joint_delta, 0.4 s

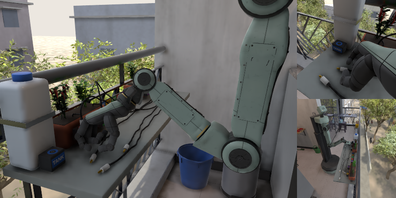R joints -21 -4 131 29 -90 9, 401 282 20, -25 40 -88, 85 53 0, 9, tips 22 36 129, 24 76 130, 8 52 90, -13 48 80. Torso joints 536. Base. Camera -155 613 371, 68 -68 -28, -70 -71 0

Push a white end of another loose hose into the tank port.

R502498457525527463499t500500500i500500500m499500500r500500499 B500500500
